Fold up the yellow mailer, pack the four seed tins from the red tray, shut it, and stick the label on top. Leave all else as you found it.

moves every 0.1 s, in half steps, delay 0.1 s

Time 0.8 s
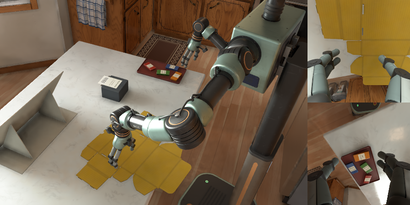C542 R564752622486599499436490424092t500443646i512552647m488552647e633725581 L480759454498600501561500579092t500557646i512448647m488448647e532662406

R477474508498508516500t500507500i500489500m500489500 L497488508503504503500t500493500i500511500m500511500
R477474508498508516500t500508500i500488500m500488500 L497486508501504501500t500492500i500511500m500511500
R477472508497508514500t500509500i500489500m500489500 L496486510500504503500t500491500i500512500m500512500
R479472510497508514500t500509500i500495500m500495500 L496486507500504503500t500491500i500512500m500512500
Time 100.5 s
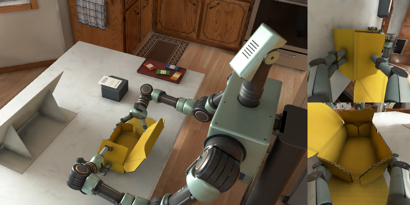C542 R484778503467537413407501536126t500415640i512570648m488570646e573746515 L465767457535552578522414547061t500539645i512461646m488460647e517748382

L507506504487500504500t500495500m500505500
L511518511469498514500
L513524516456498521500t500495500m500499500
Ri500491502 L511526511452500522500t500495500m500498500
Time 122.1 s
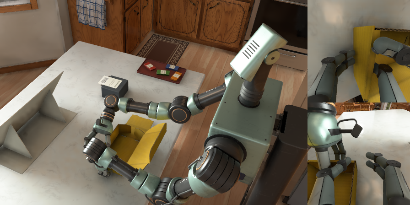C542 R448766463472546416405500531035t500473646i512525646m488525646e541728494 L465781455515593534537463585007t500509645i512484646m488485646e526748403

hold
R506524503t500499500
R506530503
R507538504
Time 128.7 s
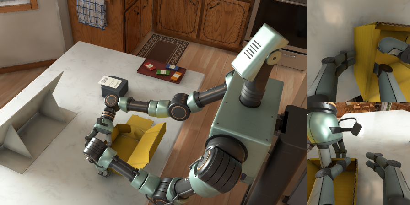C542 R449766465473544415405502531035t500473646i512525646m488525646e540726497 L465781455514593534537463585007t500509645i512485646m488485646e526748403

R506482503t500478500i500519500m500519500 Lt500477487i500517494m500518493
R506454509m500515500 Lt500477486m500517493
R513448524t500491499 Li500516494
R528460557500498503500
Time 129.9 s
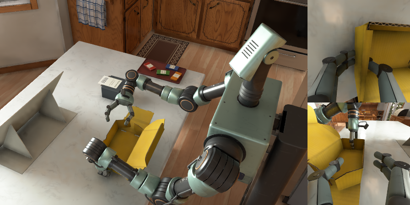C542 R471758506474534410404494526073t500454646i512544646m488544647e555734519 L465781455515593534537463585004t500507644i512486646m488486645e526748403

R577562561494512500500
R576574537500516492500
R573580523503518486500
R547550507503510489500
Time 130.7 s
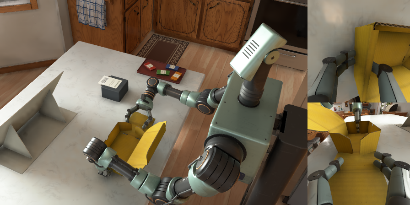C542 R491777518464534413408500538073t500454646i512544646m488544647e577743525 L465781455515593534537463585005t500508644i512486646m488486645e526748403

hold
R503498497 L504498496
L504496496
R501498496
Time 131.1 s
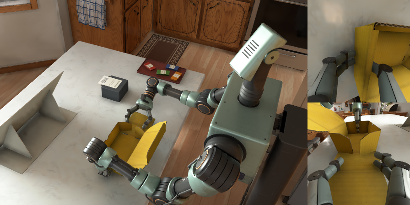C542 R491777518464534413408500538073t500454646i512544646m488544647e577743525 L465781455515593534537463585005t500508644i512486646m488486645e526748403

hold
hold
R501498499
R497500486
R488504462
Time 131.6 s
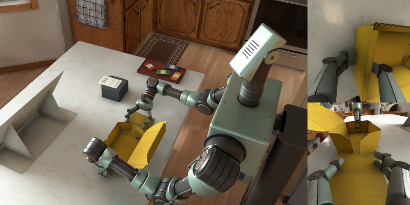C542 R491777518464534413408500538073t500454646i512544646m488544647e577743525 L465781454515593534537463585005t500508644i512486646m488486645e526748403

R481504446m500501500
R479502445
R481498446
R481498449
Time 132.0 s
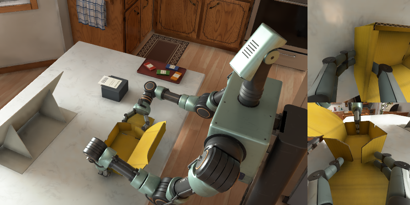C542 R487778509464534413408500538073t500454646i512544646m488545647e576745519 L465781454515593534537463585005t500508644i512486646m488486645e526748403

R482498450
R482498450
R485498453
R488498459
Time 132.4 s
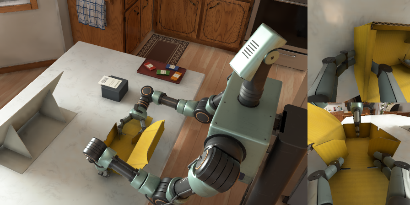C542 R483778500464534413408500538072t500455646i512543646m488545647e574747513 L465781454515593534537463586005t500508644i512486646m488486645e526748402

R490498467
R493498476
R497498486m500501500
Ri500502500
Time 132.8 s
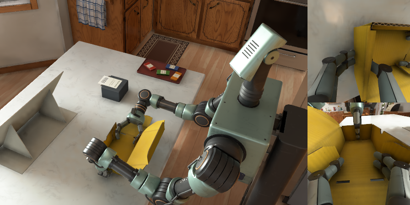C542 R481778493464534413408500538071t500455646i512543647m488543647e573748509 L465781454514593534537463586004t500507644i512485646m488486645e526748402

R506498509i500503500
R517498537t500498499i500504500m500503500
R528500565m500504500
R535498581i500504500m500502500
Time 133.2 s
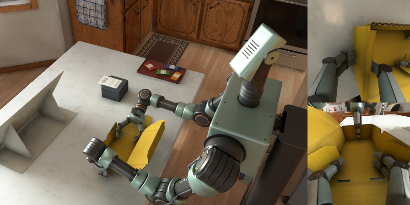C542 R482778496464534413407500538071t500455646i512543647m488544647e573748511 L465781454515593534537463585005t500508644i512485646m488486645e526748403

R536498585t500498500
R535498581t500500501i500501500
R526498561i500498500
R514498526
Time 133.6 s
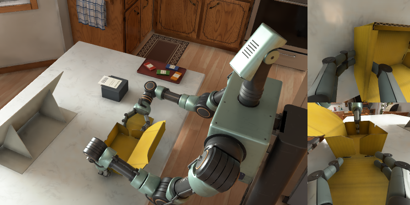C542 R489778513464534413408500538076t500453645i512547647m488545647e577744522 L465781455515593534537463585005t500508644i512486646m488486645e526748403

R506498503t500501500
Rm500499500
hold
hold
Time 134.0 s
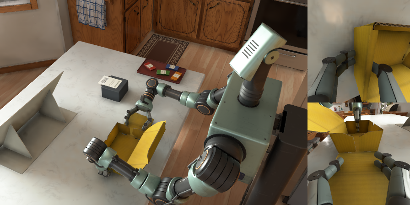C542 R490778517464534413408500538074t500454646i512545647m488545647e577744524 L465781454515593534537463585005t500508644i512486646m488486645e526748403

Rt500505500i500495500m500495500 L501498499t500489495i500509497m500509497
R501498499 Lt500499500i500501500m500501500
Ri500495500m500495500 Lt500501500i500498500m500499500
Rt500501500i500499500m500499500 Lt500502499i500497500m500497500
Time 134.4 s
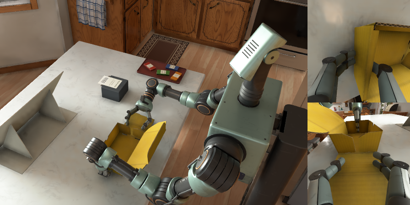C542 R491778517464534413408500538066t500458646i512541647m488541647e577744524 L465781455515593534537463585007t500510645i512485646m488486646e526748403

Rt500506500i500496500m500496500 Lt500503499i500496500m500496500
Rt500502500i500498500m500498500 Lt500511499i500491500m500491500
Rt500505500i500496500m500496500 Lt500518500i500489501m500487501
Rt500499500i500499500m500499500 Lt500514501i500493501m500491501
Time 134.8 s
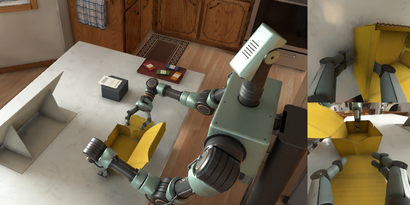C542 R490778517464534413408500538060t500462646i512538647m488539647e577744524 L465781454515593534537463585020t500516645i512479646m488480646e526748402

Li500497500m500496500
Ri500501500 Lt500502500
Lm500501500
hold
L501494499
L501486499501498499500
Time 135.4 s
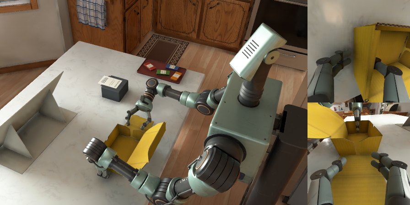C542 R490778517464534413408500538060t500461646i512538647m488538647e577743524 L465781454515593534537463585036t500527645i512475646m488474646e526748402

R504498516500506500500 L503470500506498497500
R507498547500514500500 L504454501511500494500
R512498572500518500500 L503440500520500492500
R512498581503518500500 L499436496528500489500
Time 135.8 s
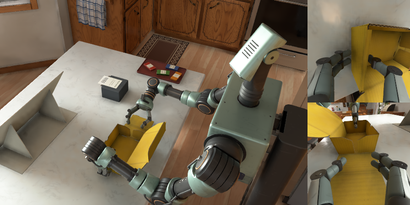C542 R491778521460534415409500542060t500461646i512538647m488538647e579743526 L465775455517591538535459584036t500527645i512475646m488474646e524748402

R511500576503520500500 L496438490534500486500
R509500578501520499500 L496436487535500485500
R512504575500520500500 L489440486531510495500
R511510574501520501500 L475446483525526511500
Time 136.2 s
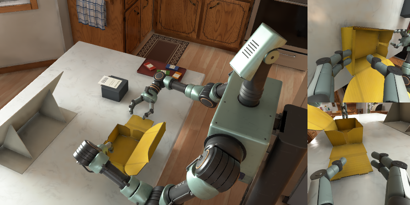C542 R493778539449535422416500555060t500461646i512538647m488538647e582739534 L465762454524578557530438572036t500527645i512474646m488474646e517747391

R510514558501516499500 L468460490522538526500
R504506530 L467476504521542533500
L472490517521544535500
L477496522522544537500
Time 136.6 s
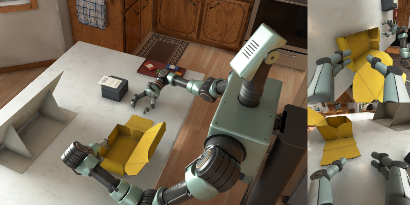C542 R494781551441536427422500563060t500461646i512538647m488538647e581735538 L459753453528572563555434551036t500527645i512474646m488474646e509743387

L481500527522544537500
L483502531524544538500
R503498497 L487506532521542538500
L490510535521542538500
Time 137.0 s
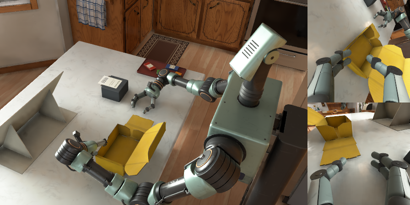C542 R494781551441536428422500563060t500461646i512538647m488538647e582735538 L453753460531569566585449514036t500527645i512474646m488474646e505739393

L494512542522544540500
L498518547522544537500
L505526554521542535500
L518540564520538534500
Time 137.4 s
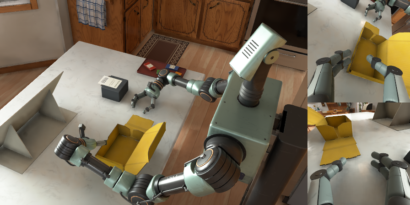C542 R494781551441536428422500563060t500461646i512538647m488538647e582735538 L452756468533567567594471482036t500527645i512474646m488474646e504736399

L519536554514528526500
L514518528506514514500
hold
L501498496501500501500
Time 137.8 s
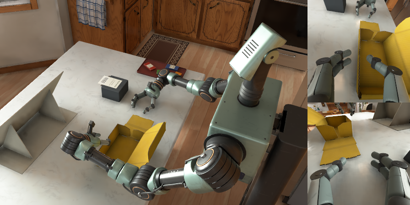C542 R494781551441536428422500563060t500461646i512538647m488538647e582735538 L455763479535566566592490461036t500527645i512474646m488474646e506735406

hold
hold
hold
L508522514t500497500i500504500m500504500
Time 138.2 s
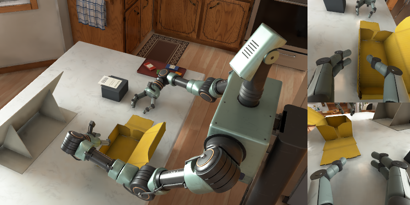C542 R494781551441536428422500563060t500461646i512538647m488538647e582735538 L455763479535566566592491461036t500527645i512474646m488474646e506735406

L514544526t500496500m500505500
L518550524i500504500
L513542513t500496500i500504500m500505500
L510532507t500496500i500504500m500505500
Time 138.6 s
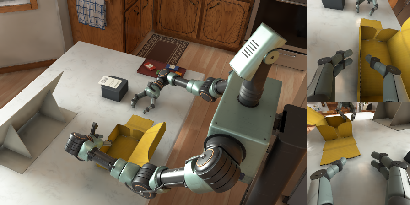C542 R494781551441536428422500563060t500461646i512538647m488538647e582735538 L457771484535566566592491461028t500524645i512478646m488478646e508736408

L506520503t500496500i500504500
Lt500496500i500504500m500505500
Lt500496500i500504500m500505500
Lt500496500i500504500
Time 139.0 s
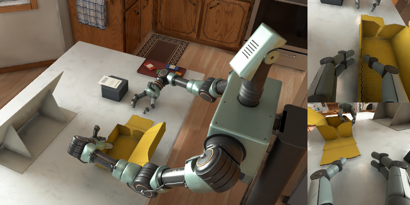C542 R494781551441536428422500563060t500461646i512538647m488538647e582735538 L458775485535566566592491461020t500520645i512482646m488483646e509736409

Lt500496500i500504500m500505500
Lt500496500i500504500m500505500
Lt500496500i500504500m500505500
Lt500496500i500504500m500505500
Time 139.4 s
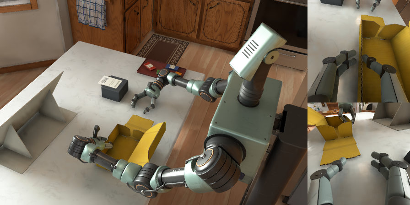C542 R494781551441536428422500563060t500461646i512538647m488538647e582735538 L458775485535566566592491461011t500515645i512486646m488488647e509736409

Lt500496500i500504500m500505500
Lt500501500i500505500m500505500
Li500505500
Li500505500m500501500
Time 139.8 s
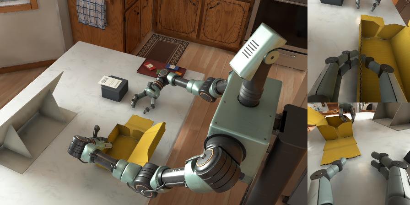C542 R494781551441536428422500563060t500461646i512538647m488538647e582735538 L458775485535566566592491461003t500512645i512491646m488493647e509736409

Lt500495498i500502498m500504498
L501498496t500485494i500508496m500511495
Lt500477489i500514492m500517491
Lt500477488i500515492m500519490
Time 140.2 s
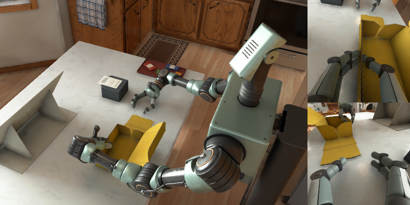C542 R494781551441536428422500563060t500461646i512538647m488538647e582735538 L458775484535566566592491461000t500511644i512495645m488495646e509736408

L501498499i500516491m500519489
L500496497504500499500m500520489
L500490494509500497500i500516492
L499486490511500494500
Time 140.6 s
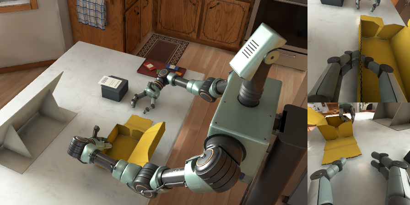C542 R494781551441536428422500563060t500461646i512538647m488538647e582735538 L458775484535565567592491461000t500510644i512496645m488495646e509736408

L499486490513500493500
L499488490511500494500
L499490490510500496500
L500492494
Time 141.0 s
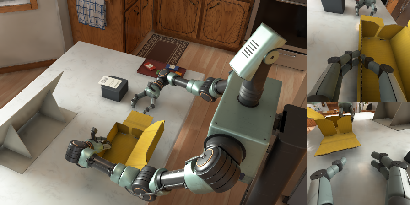C542 R494781551441536428422500563060t500461646i512538647m488538647e582735538 L457773483537558572591491460000t500510644i512496645m488495646e507736406

L501494496504500499500
hold
L503498497
hold
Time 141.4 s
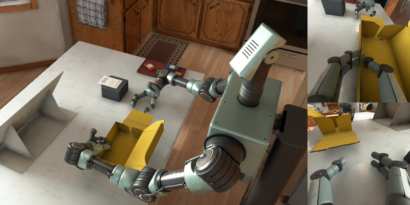C542 R494781551441536428422500563060t500461646i512538647m488538647e582735538 L457772483538556574591491460000t500510644i512496645m488495646e507737405

R499496490
R492496477
R488498465
R486498457
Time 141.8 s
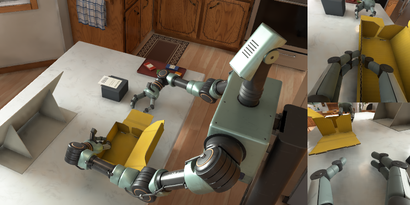C542 R493781548441536428422500563060t500461646i512538647m488538647e582736537 L457772483538556574591491460000t500510644i512496645m488495646e507737405

R486496463 L501498499497500500500
R493498476 L503502500496500501500
R497498489 L504506501493500501500
L504508501490500504500
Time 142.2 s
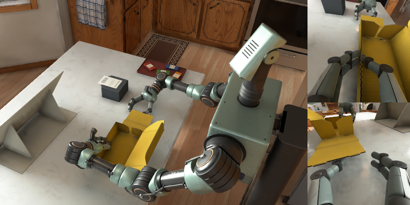C542 R490781542441536428422500563060t500461646i512538647m488538647e583739534 L457773483538558573591491460000t500510644i512496645m488495646e507736405

L504508504489500506500
L504508504490500504500
R500488494497502500500 L503506503491500503500
R499474490493502501500 L503506500494500503500
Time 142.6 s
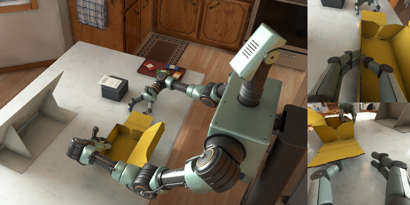C542 R490780542441535428423501563060t500461646i512538647m488538647e584740534 L458775484536565568591491461000t500510644i512496645m488496646e508736408

R500466486477508489500 L503504500496500501500
R503470480458516466500
R506474475444518449500
R509476466440514442500
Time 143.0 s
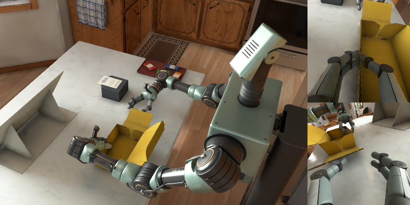C542 R490775539440529425430526567060t500461646i512538647m488538647e585741533 L458776484535566566592491461000t500510644i512496645m488496646e508736408

R509476460442510439500t500499500
R505478456444506437500
R500478452448504436500
R500478449452504435500
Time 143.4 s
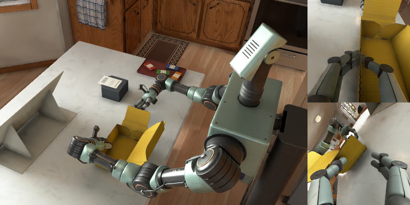C542 R491770531446522419458577548059t500462646i512538647m488538647e586742531 L458776484535566566592491461000t500510644i512496645m488496646e508736408

R502480456462502447500t500498500
R503490477482500476500
R501496493496500493500
R501498499
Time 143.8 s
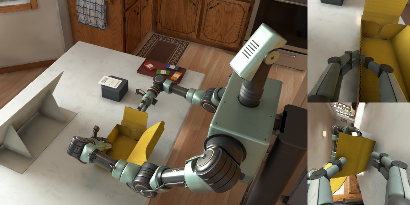C542 R492768524451519415483594530060t500461645i512538647m488538647e584743528 L458776484535566566592491461000t500510644i512496645m488496646e508736409

hold
hold
R499488473489500480500
R495480449479498459500
R489478441482496462500
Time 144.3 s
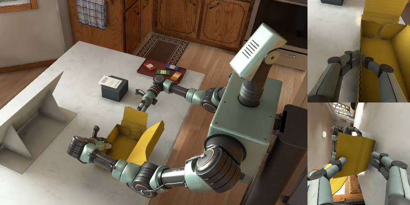C542 R492767523452519414489595528060t500461645i512538647m488538647e584744528 L458776484535566566592491461000t500510644i512496645m488496646e508736408

R486480446492494474500
R486484455502492484500
R485488459511494489500
R481496455524496490500
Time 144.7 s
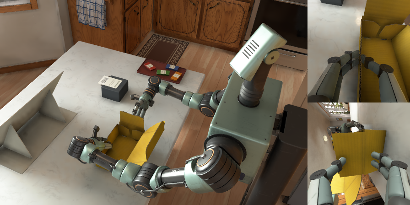C542 R489763512460522411509598520060t500460645i512538647m488538647e581746523 L458776484535566566592491461000t500510644i512496645m488496646e508736409

R479502448535498488500
R485502456543500483500
R490502470547502479500t500501500
R492504480550500479500
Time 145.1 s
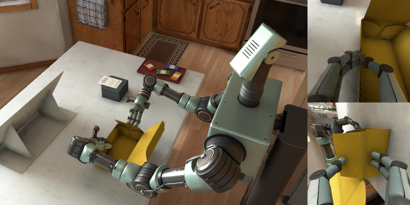C542 R485764503465545418517589541061t500460645i512538647m488538647e577747515 L458776484535566566591491461000t500510644i512496645m488496646e508736409

R492508483548500481500
R492514483545500481500
R494518486540500483500
R499512490526500489500
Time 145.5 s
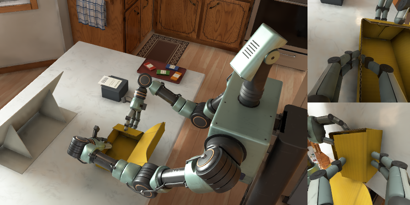C542 R484766500473574439530567568061t500460645i512538647m488538647e569747504 L458776484535566566591491461000t500510644i512496645m488496646e508736409

R501506496
hold
hold
Rt500501500
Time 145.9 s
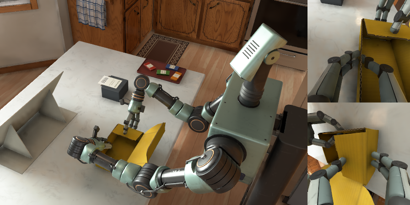C542 R483768499477582447533557575061t500460645i512538647m488538647e566747499 L458776484535566566591491461000t500510644i512496645m488496646e508736409

R501504499t500504500i500496500m500496500
R501516499507500496500t500505500i500495500m500495500
R504532499514500494500i500495500m500495500
R504538499516502493500t500505500i500500499m500501500
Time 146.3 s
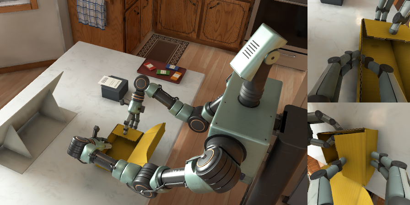C542 R483770499478583449533556576058t500461645i512536647m488536647e565747498 L458776484535566566591491461000t500510644i512496645m488496646e508736409

R504536501516502493500t500506499i500496499m500496499
R503524503514500494500
R504516504514500494500t500505499i500495500m500494499
R504512504511500494500t500505500i500496500
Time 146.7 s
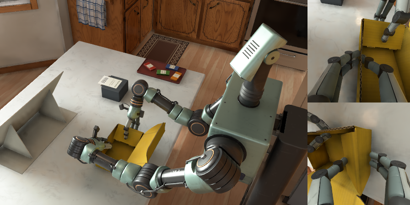C542 R484777500481589458536546581050t500466645i512533646m488533646e565747494 L458776484535566566591491461000t500510644i512496645m488496646e508736409

Ri500496500m500496500
Rt500505500i500497500m500497500
Rt500506500i500496500m500496500 L503498500
Rt500507499i500495500m500495500
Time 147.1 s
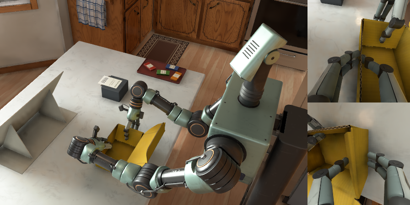C542 R484778500483591462537541583043t500468645i512528646m488528646e564747492 L458776484535566566591491461000t500510644i512496645m488496646e508736409

Rt500508499i500495500m500495500
R503498500t500509498i500494499m500494499
Rt500509498i500493499m500493499
Rt500510497i500492498m500492498
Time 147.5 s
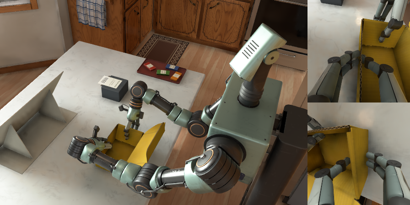C542 R484778500484591463537541583035t500473645i512525646m488525646e564747492 L458775484535566566592491461000t500510644i512496645m488496646e508736409

Rt500510498i500491498m500491498
Rt500510498i500491498m500491498
R500498500t500509498i500490498m500490498 L503500500
R501500501503498500500t500509497i500489497m500489497 L503502503500500503500
